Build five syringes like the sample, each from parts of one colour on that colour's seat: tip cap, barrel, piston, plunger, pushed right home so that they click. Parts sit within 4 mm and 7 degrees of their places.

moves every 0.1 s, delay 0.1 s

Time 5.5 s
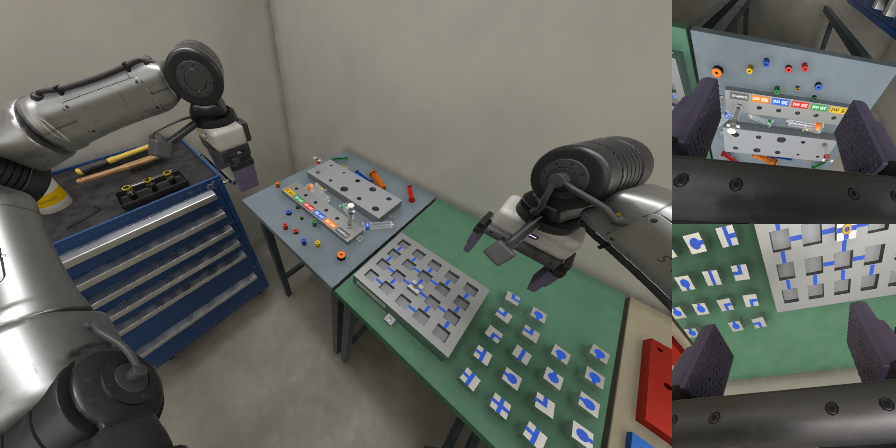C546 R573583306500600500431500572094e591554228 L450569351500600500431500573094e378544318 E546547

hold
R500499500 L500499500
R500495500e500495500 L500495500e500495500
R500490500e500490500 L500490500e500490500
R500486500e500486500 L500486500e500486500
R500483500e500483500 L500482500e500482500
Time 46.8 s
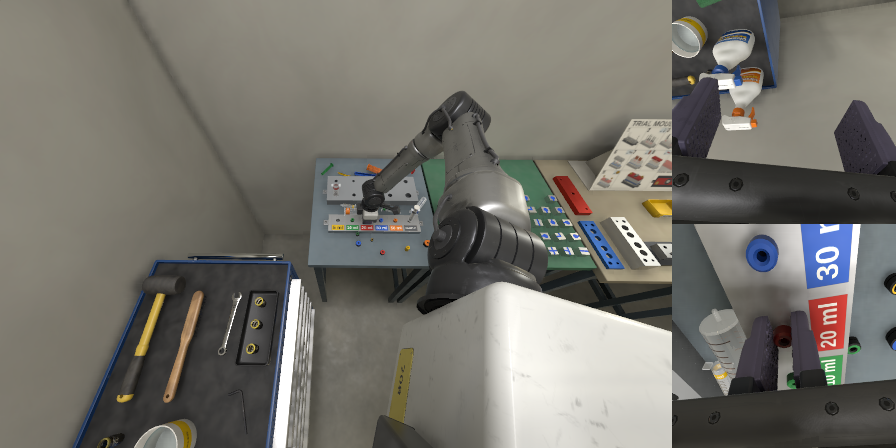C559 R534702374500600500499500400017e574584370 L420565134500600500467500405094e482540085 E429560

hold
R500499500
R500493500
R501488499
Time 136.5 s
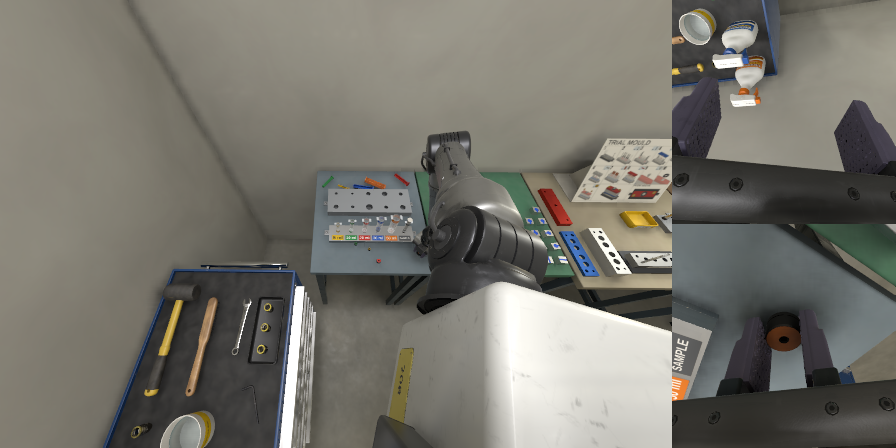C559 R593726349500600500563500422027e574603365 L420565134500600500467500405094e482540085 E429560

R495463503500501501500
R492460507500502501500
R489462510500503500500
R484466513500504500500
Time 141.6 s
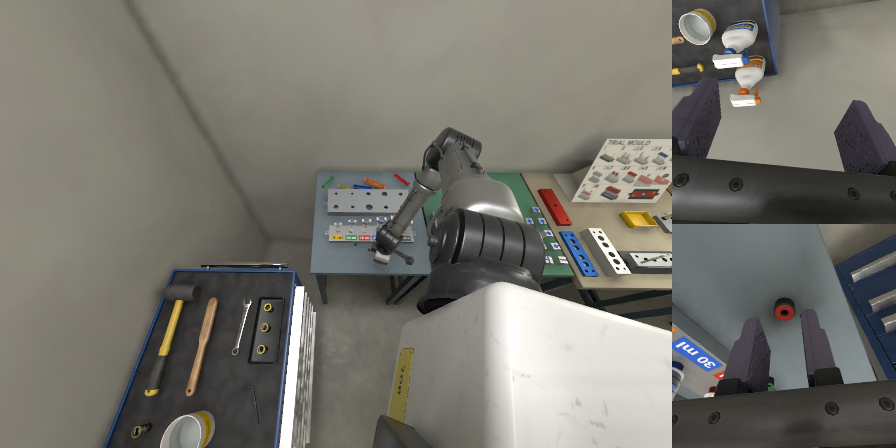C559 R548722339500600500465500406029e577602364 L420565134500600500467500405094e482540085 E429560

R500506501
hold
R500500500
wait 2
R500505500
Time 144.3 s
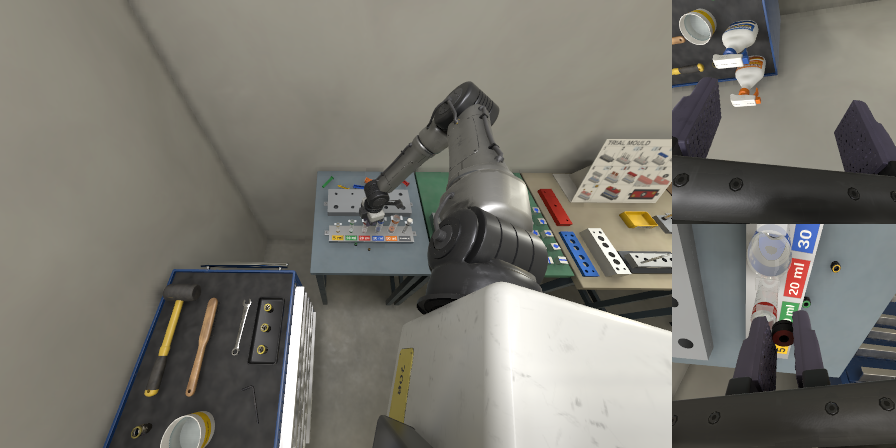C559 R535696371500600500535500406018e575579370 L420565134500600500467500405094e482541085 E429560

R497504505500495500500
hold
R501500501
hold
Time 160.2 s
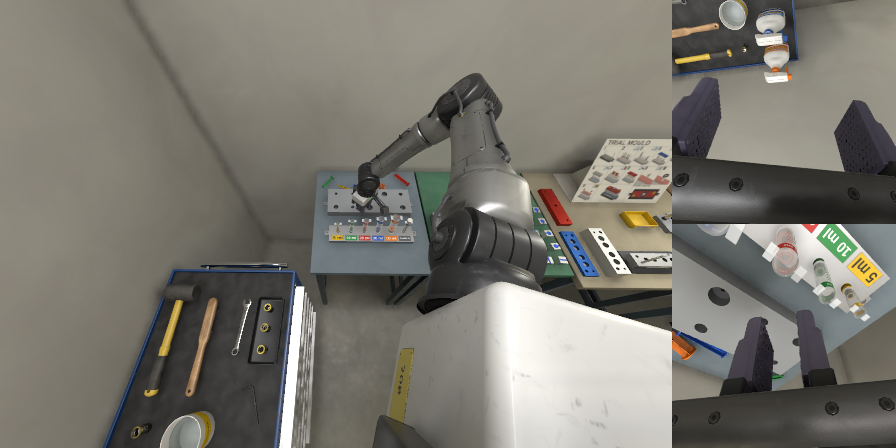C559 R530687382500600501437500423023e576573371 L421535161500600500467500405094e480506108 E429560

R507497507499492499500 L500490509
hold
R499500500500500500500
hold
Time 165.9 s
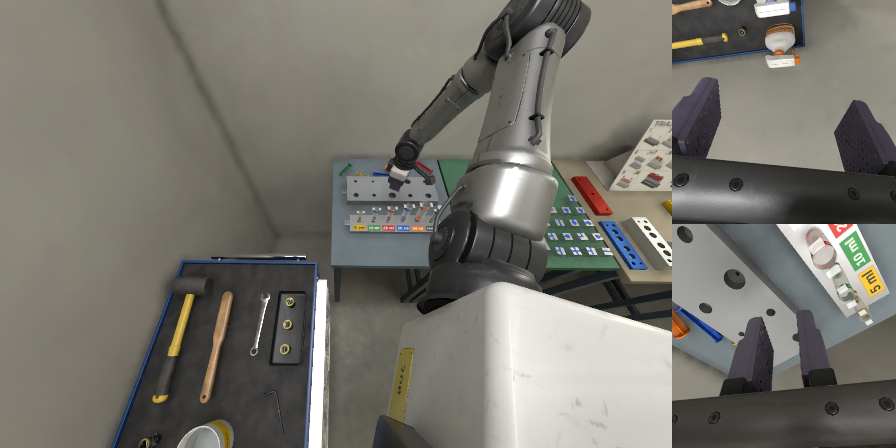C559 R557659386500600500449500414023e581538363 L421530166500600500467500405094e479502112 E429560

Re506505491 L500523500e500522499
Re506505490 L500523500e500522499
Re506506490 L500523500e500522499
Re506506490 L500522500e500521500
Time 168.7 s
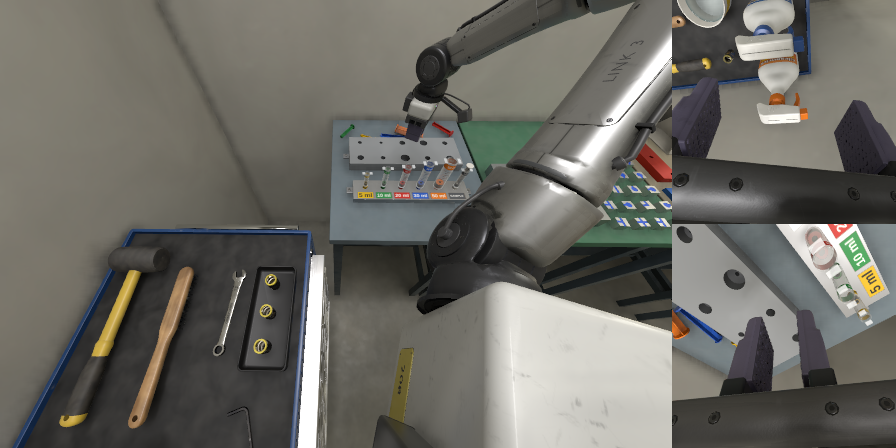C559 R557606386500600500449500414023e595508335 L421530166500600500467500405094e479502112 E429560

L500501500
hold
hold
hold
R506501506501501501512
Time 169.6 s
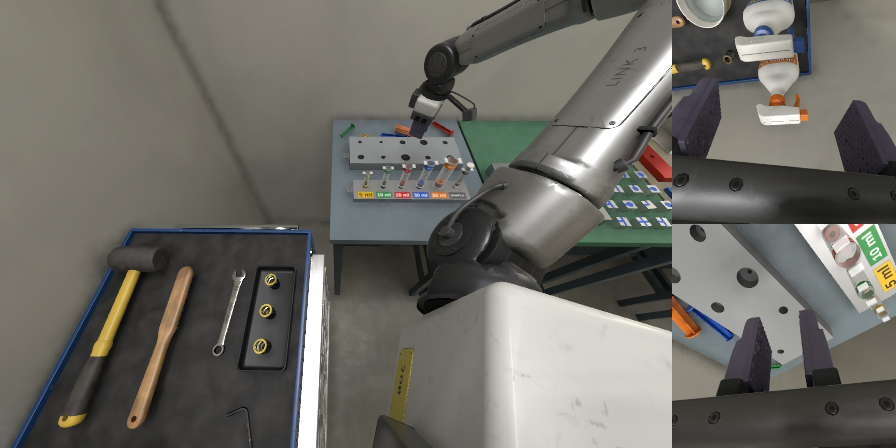C559 R562607392495600503446500416031e599511335 L421530166500600500467500405094e479502112 E429560

R536522536507506509500e523531505
R536522537508507509500
R536521537508507509500
R537521537508506509500
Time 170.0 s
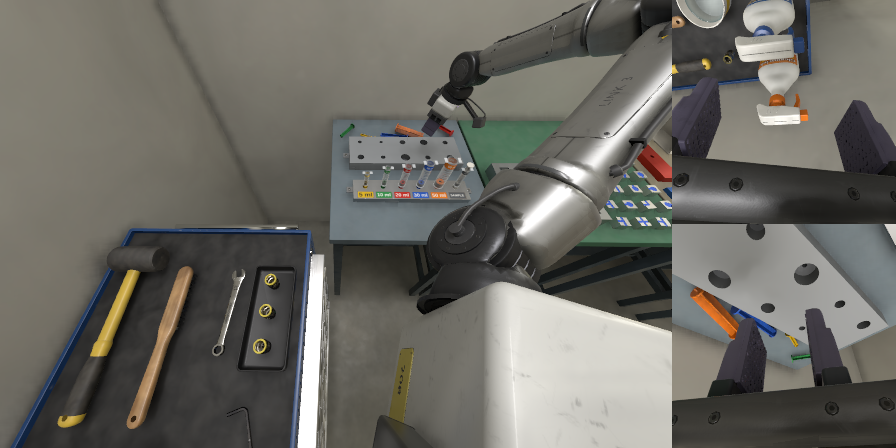C559 R577616407482597514438500421035e610525337 L421530166500600500467500405094e479502112 E429560

R537522537508506508500
R536522538508507508500
R536521538508507508500e509545508
R537521538509507508500e505546508
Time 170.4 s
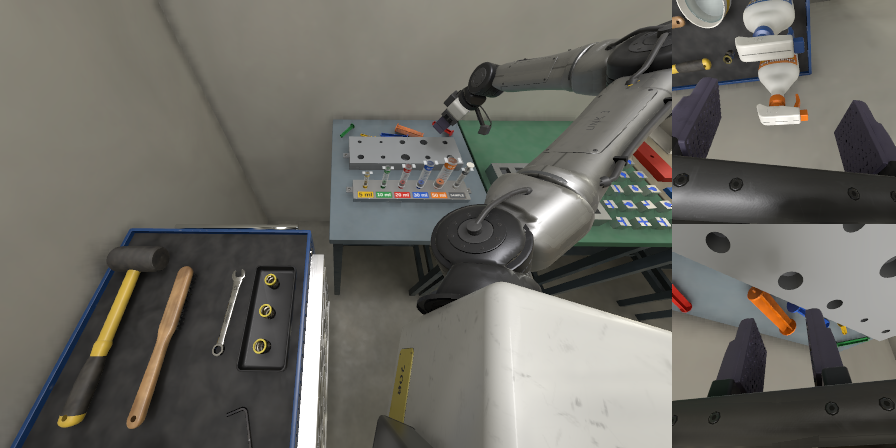C559 R593625423471592527431499427035e618544339 L421530166500600500467500405094e479502112 E429560

R537521537509507507500e500548511
R536522536509507507500
R533521534508506507500
R524517526506504505500
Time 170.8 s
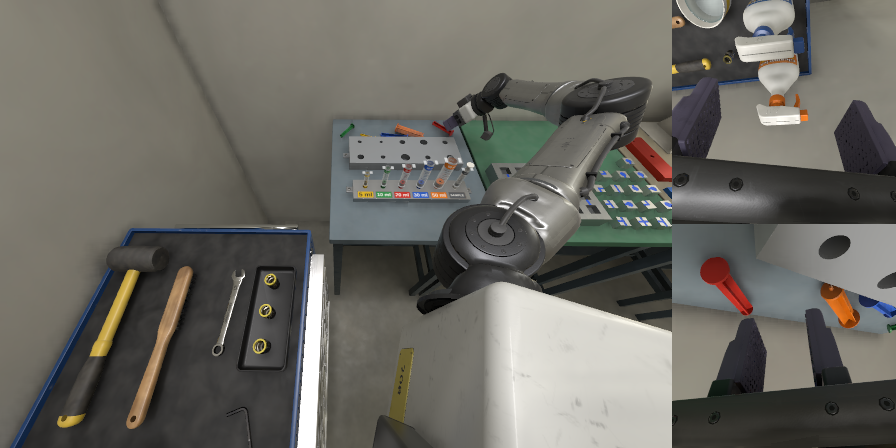C559 R609634439464584541424500435035e618566344 L421530166500600500467500405094e479502112 E429560

R515513516504503502500
R507507507e494518503
R503503502501501500500e499508500
hold
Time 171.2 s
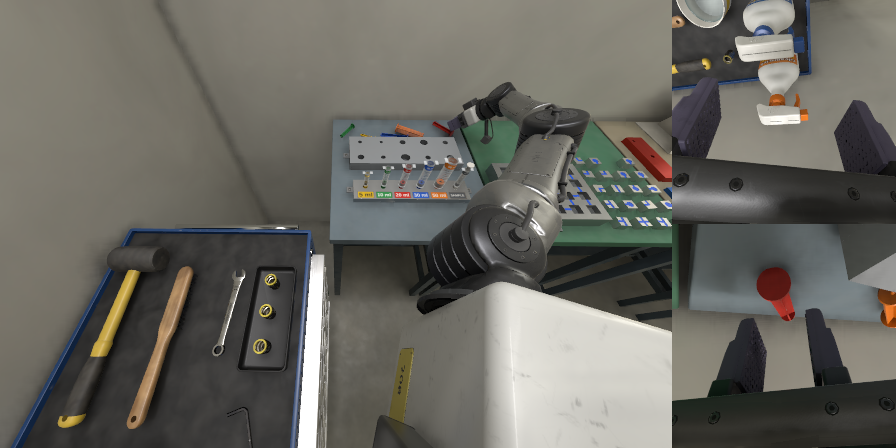C559 R616640447462580547422500438035e613580349 L421530166500600500467500405094e479502112 E429560

R500500501
R499500501
R499506500
R500512500e497515499
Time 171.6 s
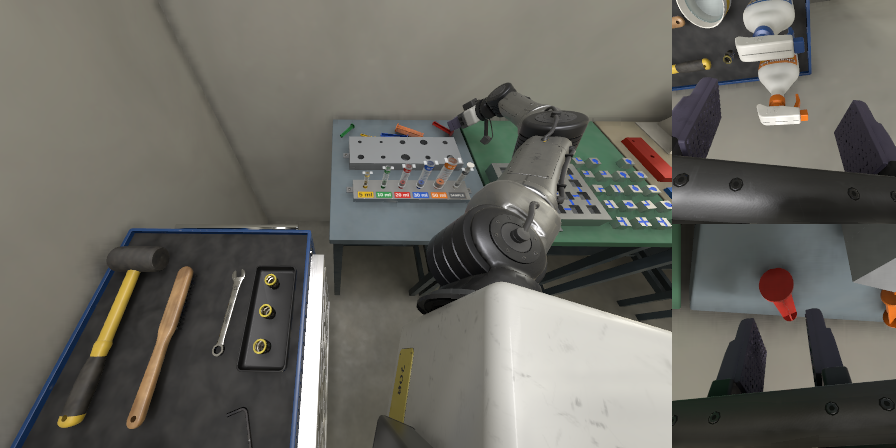C559 R616640447462579548421500438035e613580349 L421530166500600500467500405094e479502112 E429560

R500516500e495520501
R500517500e493518502
R500513501
R500508501500500500484
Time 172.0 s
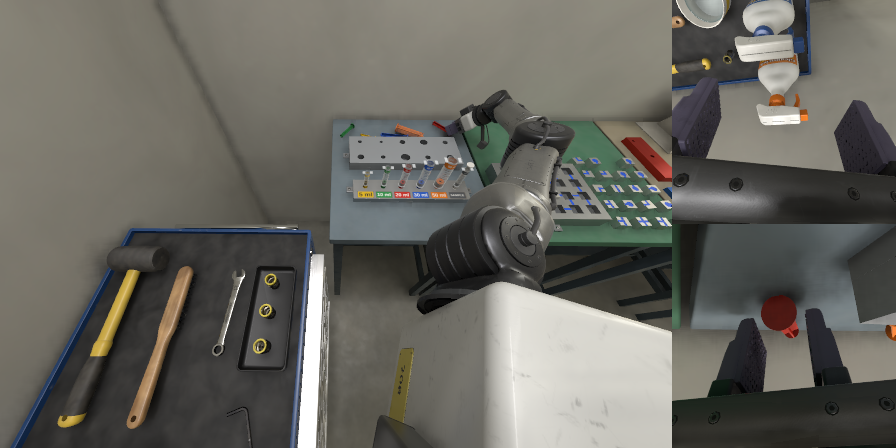C559 R616646447462579548421500438035e611587350 L421530166500600500467500405094e479502112 E429560

hold
hold
hold
R500500500
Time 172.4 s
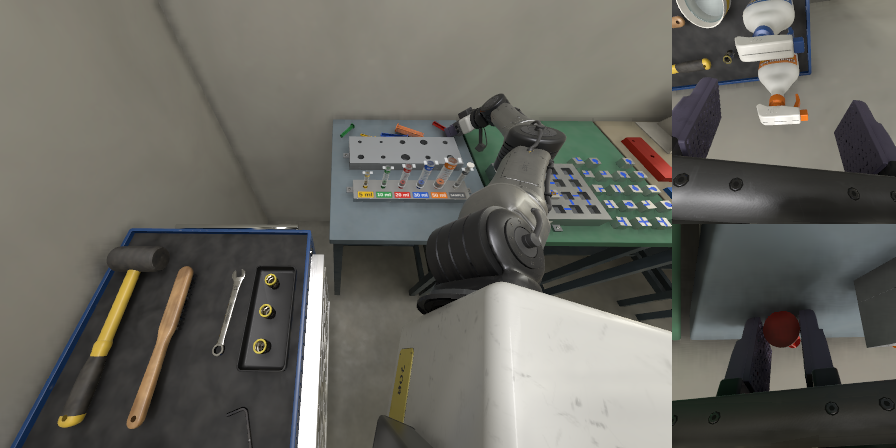C559 R616648447462579548421500438025e609589350 L421530166500600500467500405094e479502112 E429560

hold
R500499500500500500493
R500493500500500500504
R499486499500500499500
R494481493497500497500
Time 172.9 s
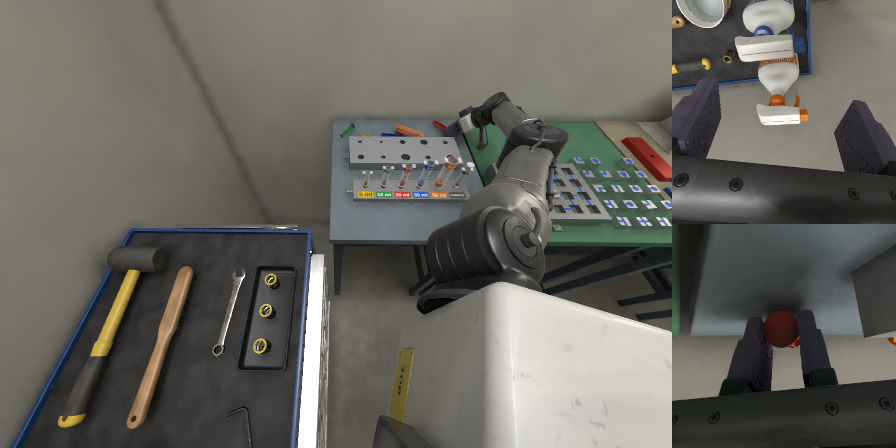C559 R616646447462579548421500438024e610588350 L421530166500600500467500405094e479502112 E429560

R488478485493500495500
R481478476489500492500
R476478471486500490500
R472479466484500488500
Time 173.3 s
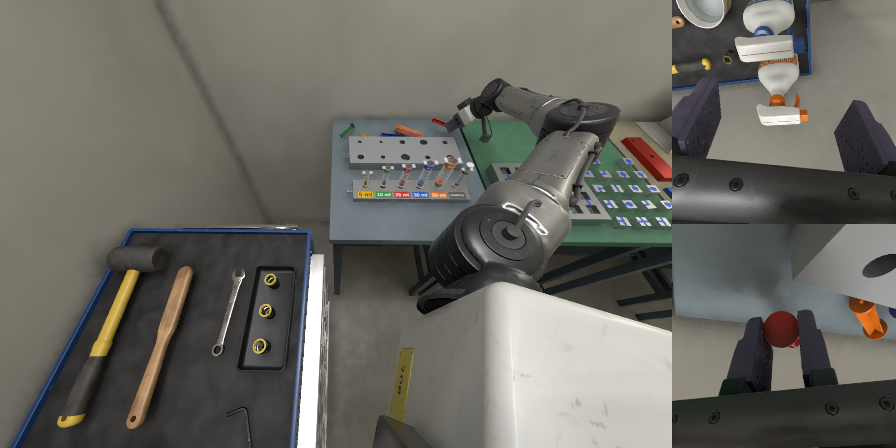C559 R610637439471588538421500438024e618574345 L421530166500600500467500405094e479502112 E429560

R469480463482500486500
R468480461481500486500e490456502
R467480461481500486500e486462504
R468479461481500486500
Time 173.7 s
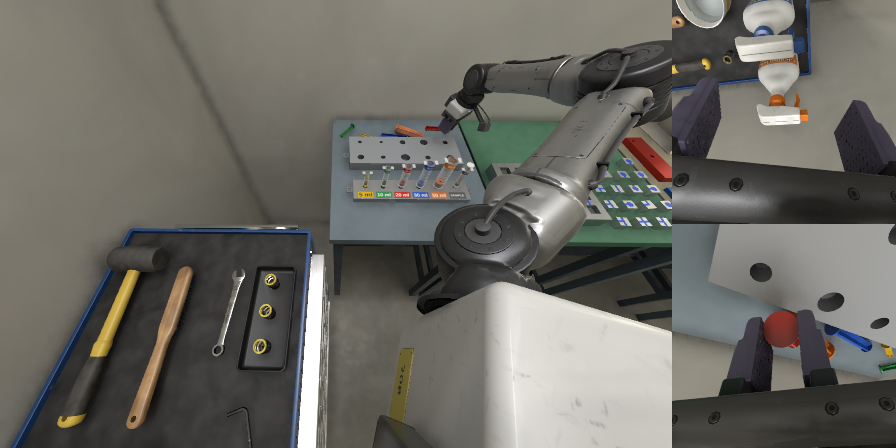C559 R597628423490599514421501439024e616551344 L421530166500600500467500405094e479502112 E429560

R468478461481500486500
R469478461481500486500
R469477461480500486500
R468477461480500486500
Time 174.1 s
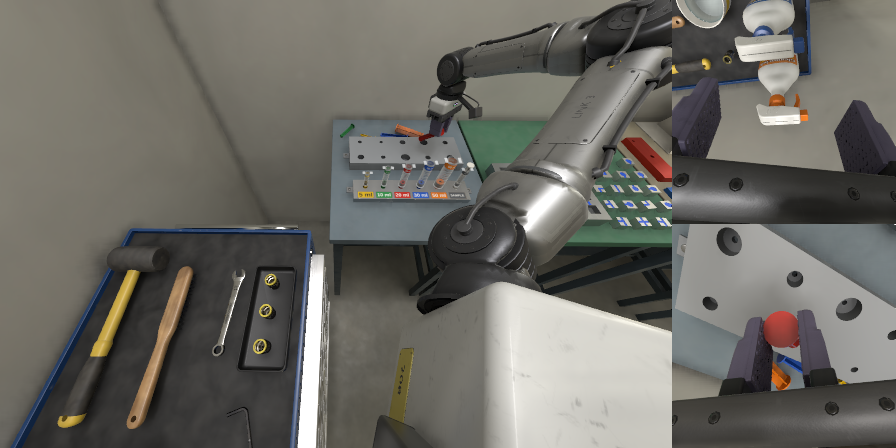C559 R583619406512598486421501438024e609537346 L421530166500600500467500405094e479502112 E429560

R467476462481500486500
R467476462481500486500
R468476462481501486500
R468476462481501486500
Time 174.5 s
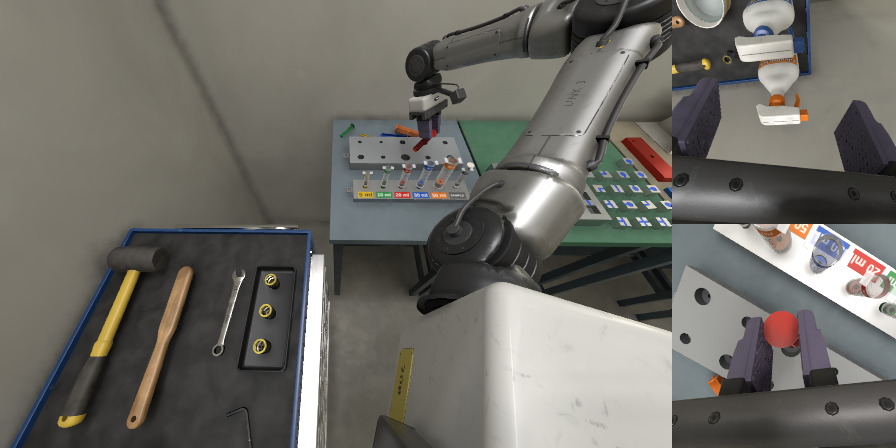C559 R569609390532586461422501438024e600532350 L421530166500600500467500405094e479502112 E429560

R469477463481500486500e474494513
R475484470484500489500e471489511
R482492480489501493500e475489508
R490496490494501496500e485494505
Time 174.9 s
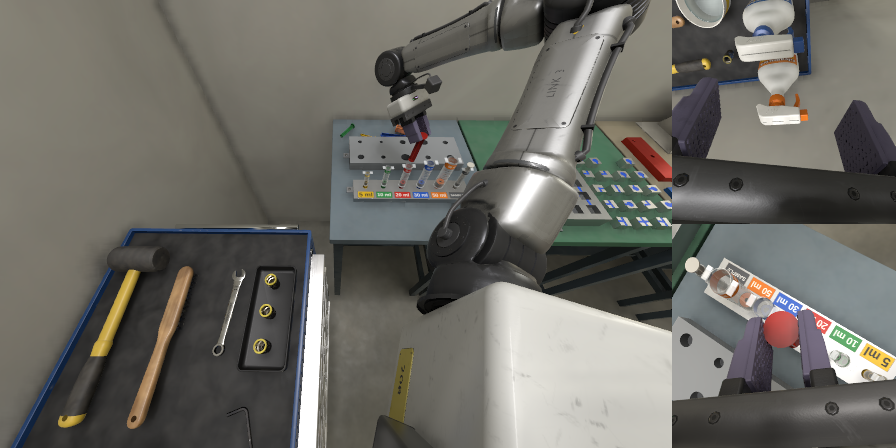C559 R558601375547567442422501438024e590528355 L421530166500600500467500405094e480502112 E429560

Re494498502
hold
hold
R500500500
hold
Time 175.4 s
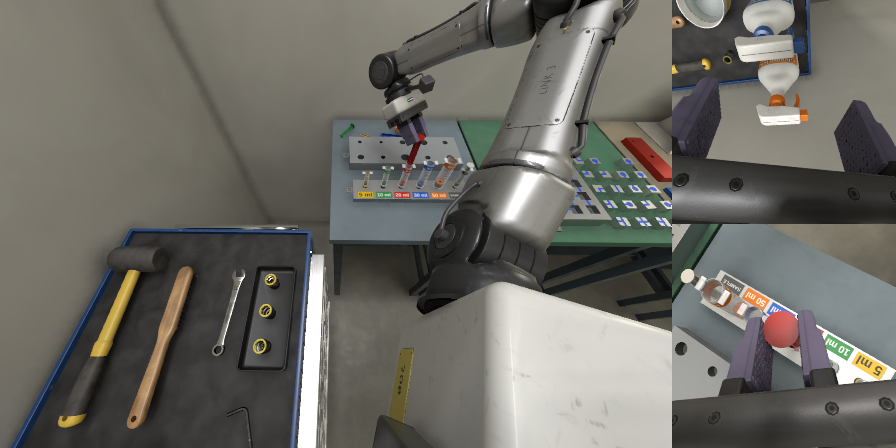C559 R556600374548564440421500438024e586527356 L421530166500600500467500405094e479502112 E429560

R500501500
R500505500500500499500
R500509499500500498500
R500509499
R500507500
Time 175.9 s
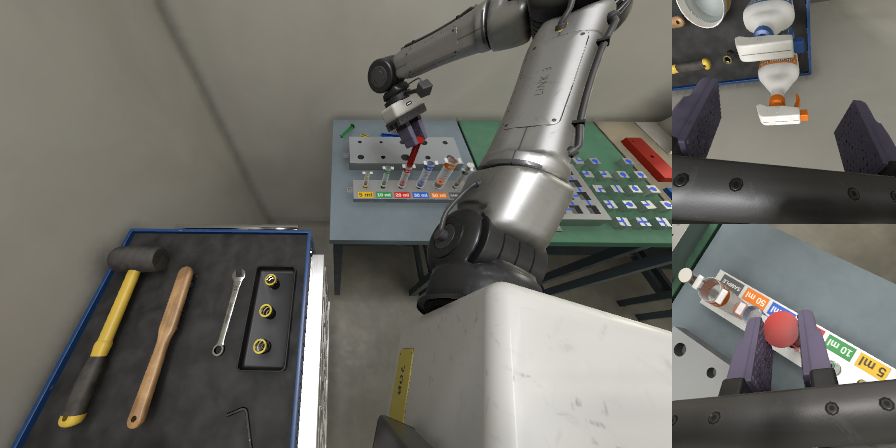C559 R556603374549563440421502438024e585528357 L421530166500600500467500405094e479502112 E429560

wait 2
R500500500
hold
R500503500
R500511500
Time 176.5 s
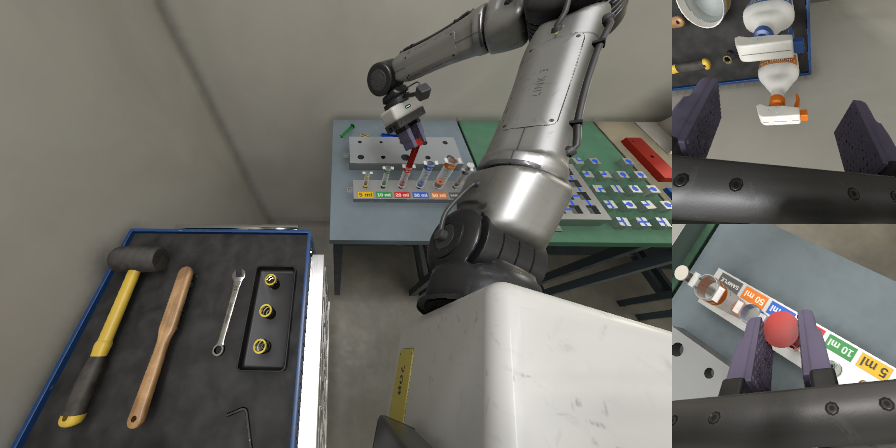C559 R556604374549563440421502438024e585529358 L421530166500600500467500405094e479502112 E429560

R500520500
R500527500
R500529500
R500521500
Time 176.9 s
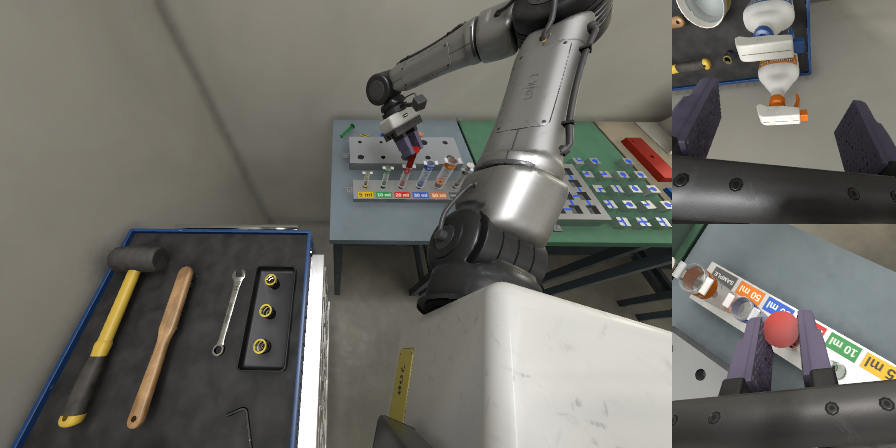C559 R556612374549563440421502438024e584533360 L421530166500600500467500405094e479502112 E429560

R500512500
hold
R500501500
hold
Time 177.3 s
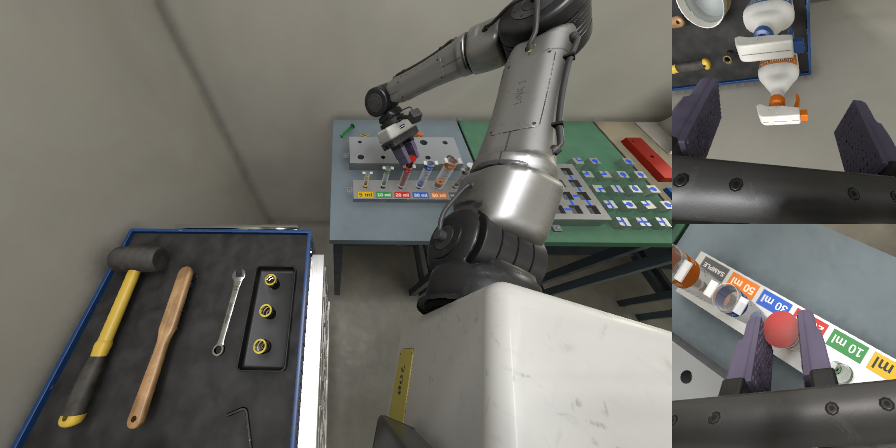C559 R556618374549563440421502438024e583537362 L421530166500600500467500405094e479502112 E429560

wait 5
R499500500500500500510
hold
hold
hold
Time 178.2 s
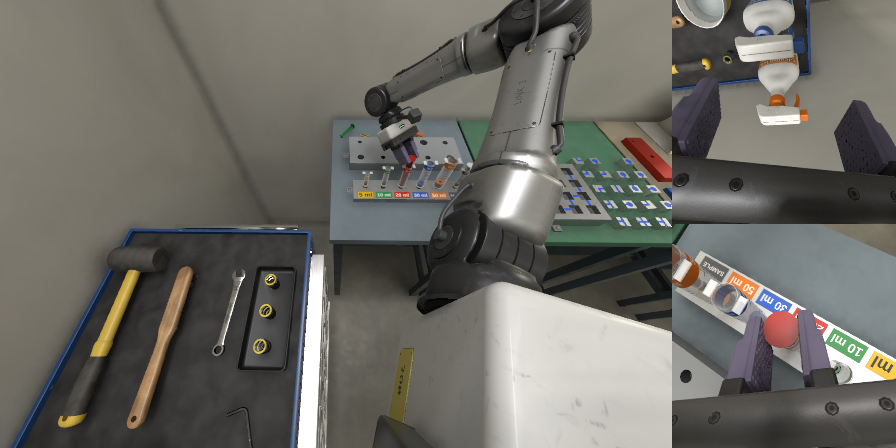C559 R556618374549563440421502438026e583537362 L421530166500600500467500405094e479502112 E429560

hold
hold
R499498502
R496494506
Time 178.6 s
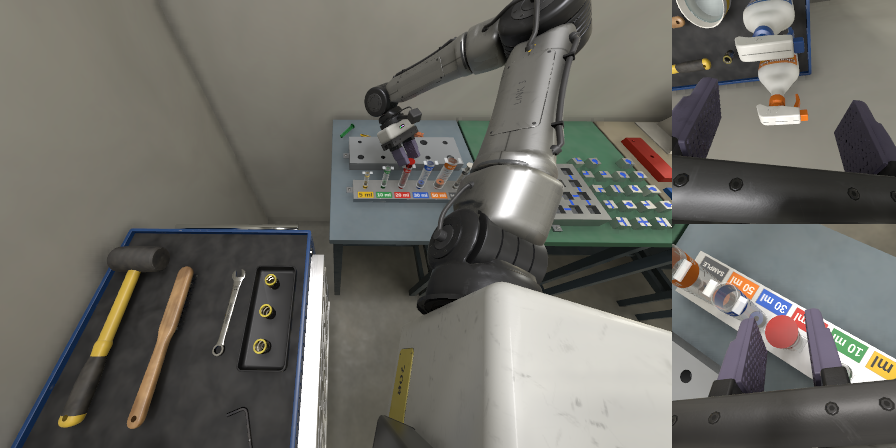C559 R556618374549563440421502438034e583537362 L421530166500600500467500405094e479502112 E429560

R494491509500501500500
R495492511501505501500
R497495513503511503505
R499501518506520506500
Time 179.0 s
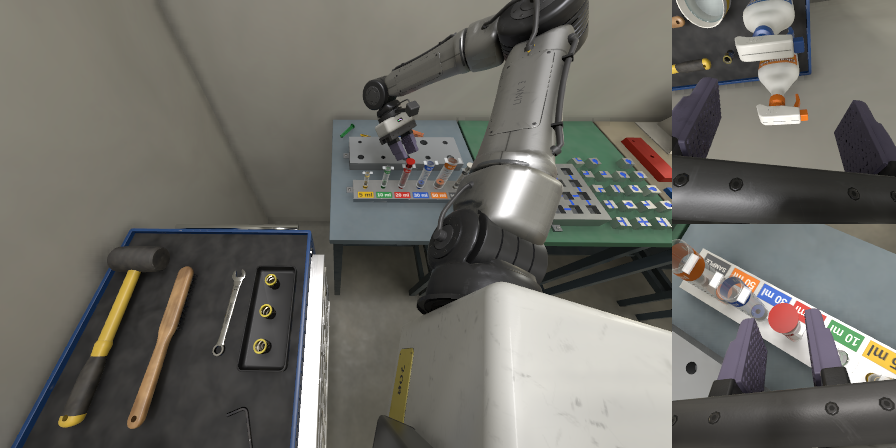C559 R554615377546564439420501441034e583538363 L421530166500600500467500405094e479502112 E429560

R499506523509527507500
R500509526510531507500
R500510527511531506500
R500511529512531505500
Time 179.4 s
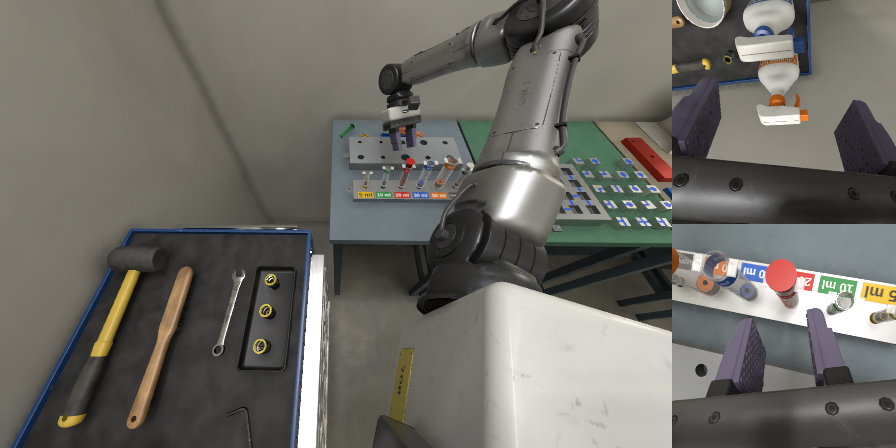C559 R553617386516574435404498474039e586538361 L421530166500600500467500405094e479502112 E429560

R500511530513532504500
R500510530513532502500e516506494
R501510530513532500500e520510493
R502511530513532499500e519510493
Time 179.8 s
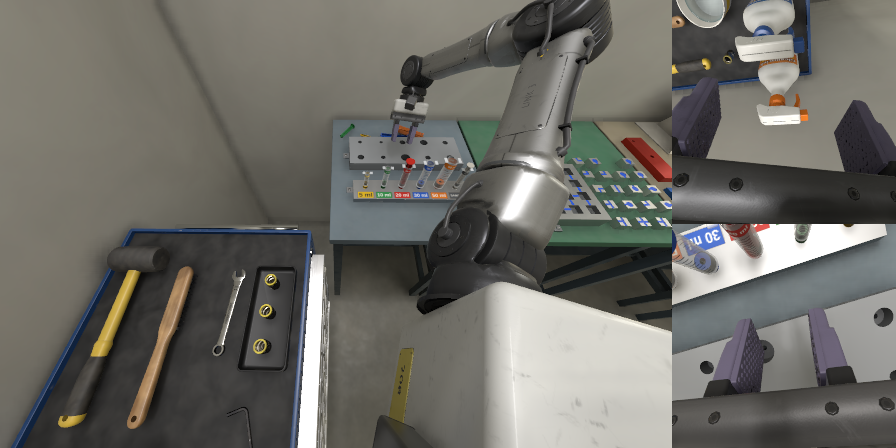C559 R553621399484585450402493521039e590539359 L421530166500600500467500405094e479502112 E429560

R503510530513532498500e516508494
R503510531512532496500e511506495
R504510531512532494500e503500498
R504510531511533493500
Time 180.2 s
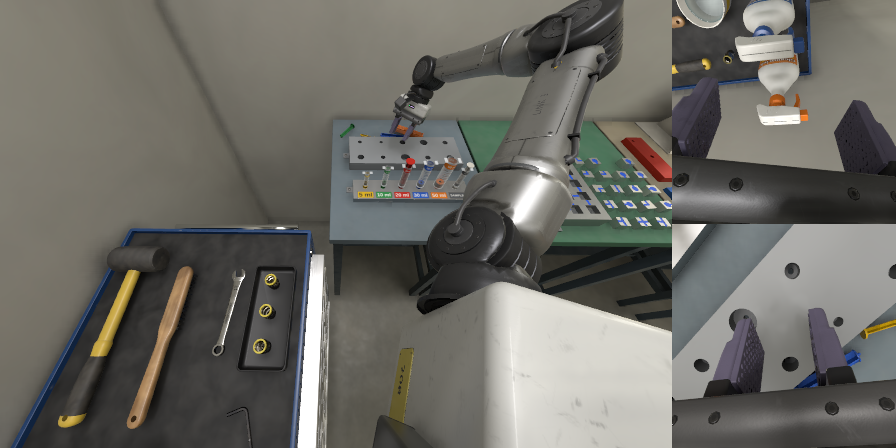C559 R554626413469593479423489562039e597543357 L421530166500600500467500405094e479502112 E429560

R505509531510533492500
R506509531509533491500
R506509530509533490500
R507509529507533489500
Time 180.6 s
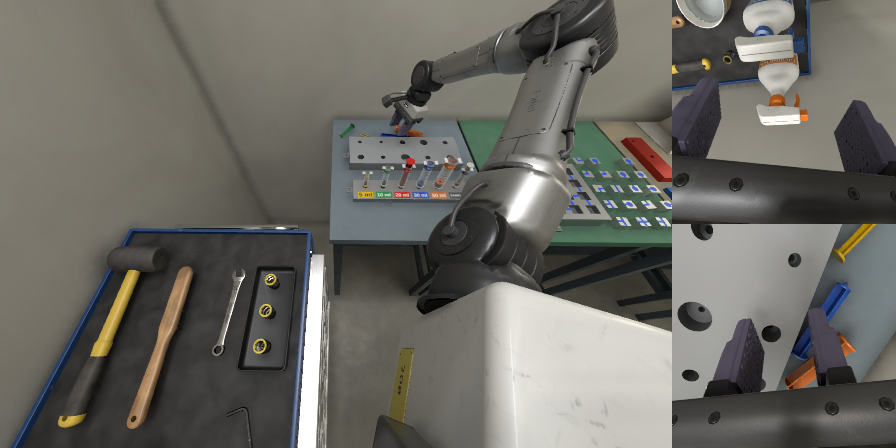C559 R557630426477597507460484590039e592541359 L421530166500600500467500405094e479502112 E429560

R507509528505533489500
R508509528504534488500
R508510527503534487500
R507510526502533487500e468527518
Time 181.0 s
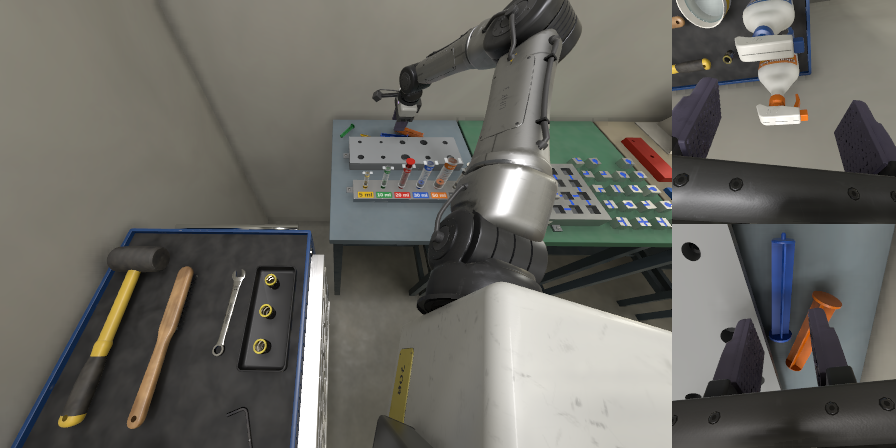C559 R560634439501598521505479598039e579542365 L421530166500600500467500405094e479502112 E429560

R506511523500530489500e474535515
R505511516500522492500e484534511
R505509509500514495500e493526506
R503505503
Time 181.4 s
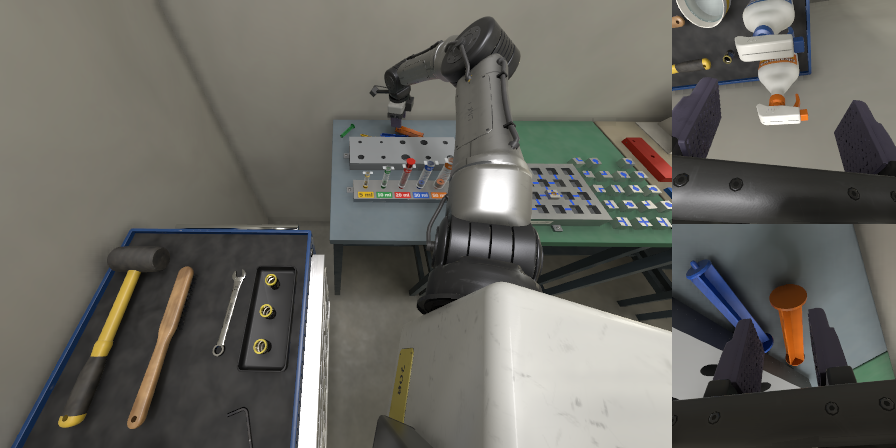C559 R562638448524596516541475588039e569555371 L421530166500600500467500405094e479502112 E429560

R501501501500502499500
hold
hold
R500507501
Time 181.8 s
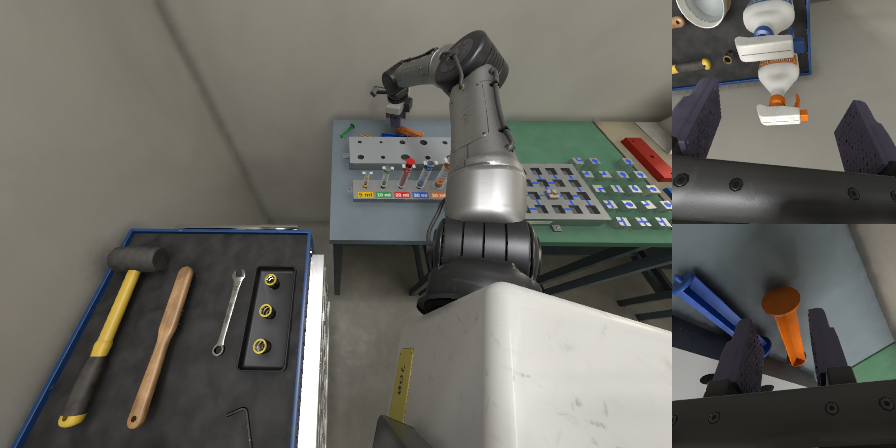C559 R563640449527595514546474585039e568558372 L421530166500600500467500405094e479502112 E429560

R501514503
R501516503
R501513503500499500500e503519501
R501512503e500517501 Le500500501
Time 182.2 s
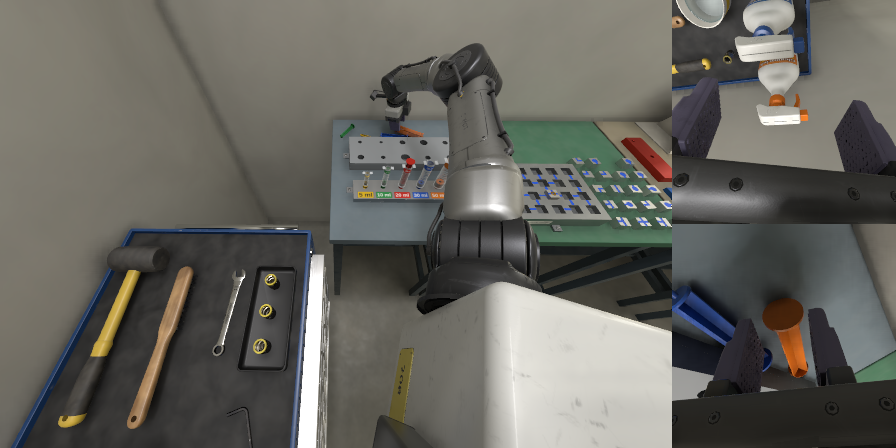C559 R563644450527595514546474585039e569565372 L421530166500600500467500405094e479502112 E429560

R502510503500500500500e497512501 Le499500500
R502508502500500500489
R501505502
R499502501
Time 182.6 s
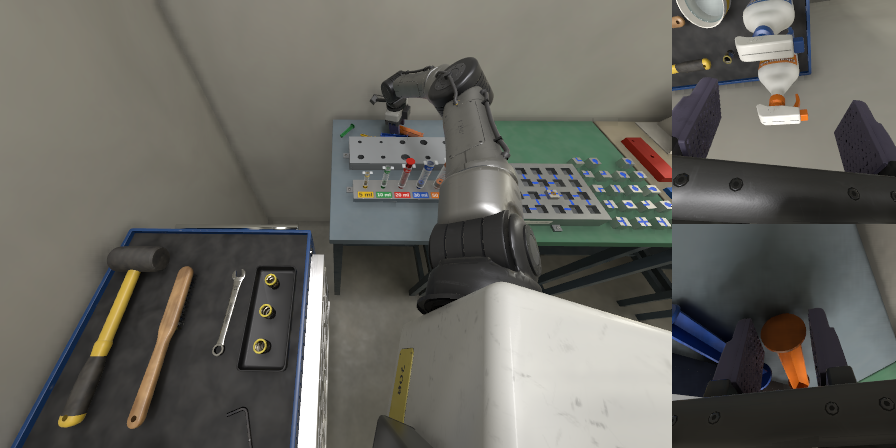C559 R564648451527595514545474585039e568569373 L421530166500600500467500405094e479502112 E429560

hold
hold
hold
hold
R500496500500500500493
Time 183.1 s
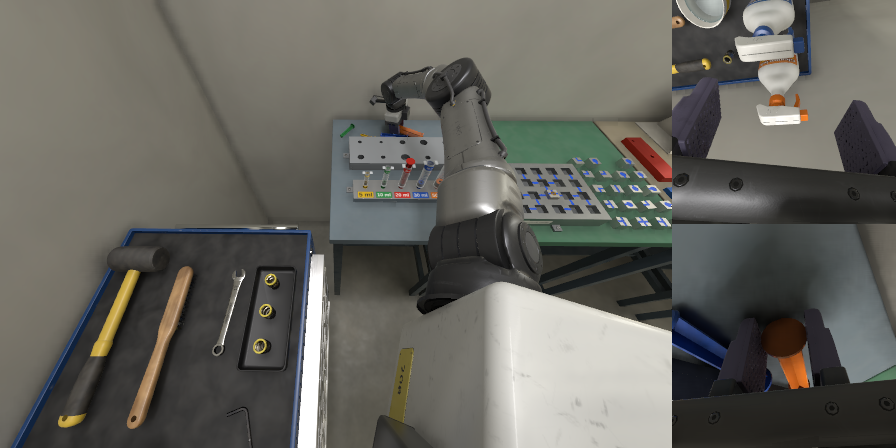C559 R564649452527595514545474585034e567570373 L421530166500600500467500405094e479502112 E429560

R500491500500500500504e505494499 Le500500500
R499489499500499501500e504488499 Le500500500
R498490498500496502500e505485499 Le500500500
R500492496501494502500e508483498
